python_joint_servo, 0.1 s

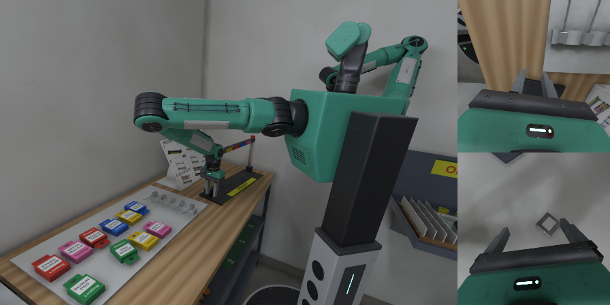R joints 155 34 -121 138 -69 114 -94, 361 -284 552, 25 -78 -57, 25 63 -74, 110. L joints 52 92 -94 136 58 -61 5, 282 411 102, -1 -1 -100, 73 68 -1, 34. Torso joints 794. Base. Camera -608 604 608, 91 -27 -31, -25 -96 9
right.servo_j([2.711, 0.586, -2.106, 2.404, -1.205, 1.991, -1.640])
right.gripper.move(0.110)
left.servo_j([0.903, 1.614, -1.642, 2.369, 1.020, -1.057, 0.082])
left.gripper.move(0.034)
torso.move(0.794)
base.move(0.000, 0.000, 0.000)

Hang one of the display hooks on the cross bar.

left.servo_j([0.864, 1.702, -1.660, 2.293, 1.059, -0.939, 0.023])
